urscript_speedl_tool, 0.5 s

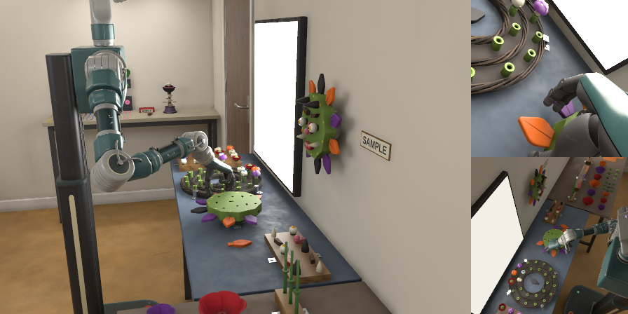R -65 554 1471, -2 100 -1, 84 2 55, 61, tips 15 9 125, 24 84 125, 6 85 125, -10 41 60, -22 40 55. Base. Camera 626, 0 28 96, 100 1 0

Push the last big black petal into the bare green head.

speedl(in_tool([0.156, 0.109, -0.056, -0.03, -0.01, -0.81]), a=5)
rq_move(88)
set_thumb([0.000, 0.000, 0.000])
set_index([0.000, 0.000, 0.000])
set_middle([0.000, 0.000, 0.000])
set_ring([0.000, -0.001, 0.006])
set_little([0.001, -0.001, 0.006])
set_base([0.000, 0.000, 0.000])
